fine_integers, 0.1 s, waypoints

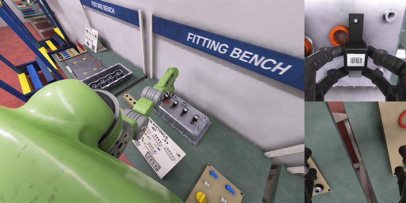R 146 -494 167, 0 0 -100, 42 91 0, 126, tips 18 -74 147, 18 74 147, -18 74 147, -18 -74 147. L 646 302 99, 0 0 -100, 13 99 0, 27, tips 18 22 146, 18 -21 145, -18 -16 145, -18 16 145. Base. Head 38 53. Camera 90 45 806, 47 37 -80, 61 -79 0
14607,-49394,16742,6825,30643,-47,12610,1842,-7385,14667,1843,7367,14672,-1842,7367,14672,-1842,-7366,14673,64597,30206,9903,-2099,-31342,-21,2714,1825,2171,14570,1842,-2144,14486,-1842,-1574,14461,-1842,1611,14458,0,0,0,6616,9248

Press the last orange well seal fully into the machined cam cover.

14671,-49382,16749,6826,30650,-66,12610,1842,-7381,14669,1842,7362,14675,-1842,7362,14675,-1842,-7362,14675,64373,30065,9349,-2109,-31312,20,1328,1834,-336,13463,1842,1361,12703,-1842,922,13337,-1842,-1045,13121,-6,14,3,6593,9244
